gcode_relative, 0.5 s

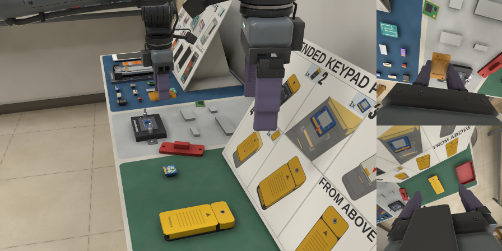R 427 -181 249, 0 0 -100, 0 -100 0, 94. L 248 270 73, 0 1 -100, 27 -96 -1, 39. Base. Camera 342 -659 475, -3 88 -48, 100 2 -2

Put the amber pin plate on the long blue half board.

T2 G91 G1 X-16.9 Y-38.3 Z0.3 A-0.4 B-0.2 C-47.4 S31.2
